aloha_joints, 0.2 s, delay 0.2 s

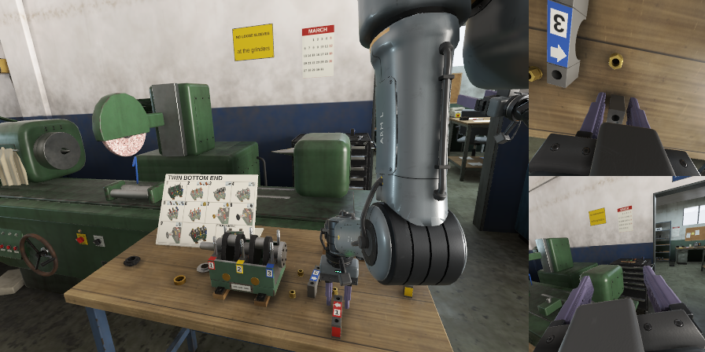R joints 20 54 -64 125 55 -19 23, 535 -207 1333, 97 16 19, 14 -98 10, 80. L joints -21 2 1 90 -6 -69 -11, 278 260 827, 0 1 -100, -27 -96 -1, 36. Torso joints 676. Base. Camera -355 419 1370, 96 3 -28, 2 -100 -5
[-0.359, 0.039, 0.015, 1.575, -0.097, -1.212, -0.187, 0.38, 0.347, 0.945, -1.109, 2.177, 0.964, -0.327, 0.397, 0.85, 0.676, 0.000, 0.000, 0.000]

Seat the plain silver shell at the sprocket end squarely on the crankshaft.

[-0.396, 0.027, 0.032, 1.701, -0.113, -1.302, -0.187, 0.38, 0.347, 0.945, -1.109, 2.178, 0.964, -0.328, 0.397, 0.85, 0.676, 0.000, 0.000, 0.000]
